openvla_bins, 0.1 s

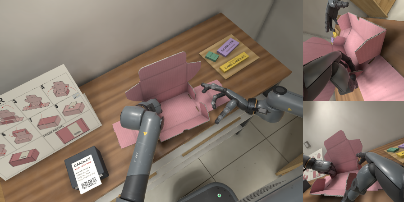R 229 18 863, -87 41 27, -33 -90 29, 96, tips 16 -21 118, 32 132 108, 6 111 117, -12 39 106. L -18 49 917, -29 11 95, -86 41 -31, 0, tips 17 -33 107, 24 -50 108, 6 -45 62, -14 -42 56. Base. Camera 858, -7 -47 -88

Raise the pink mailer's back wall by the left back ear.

124 130 136 124 128 134 255 128 128 128 128 129 126 128 129 128 128 128 128 128 128 128 128 128 128 0 128 128 128 128 128 128 128 128 128 128 128 128 128 128 128
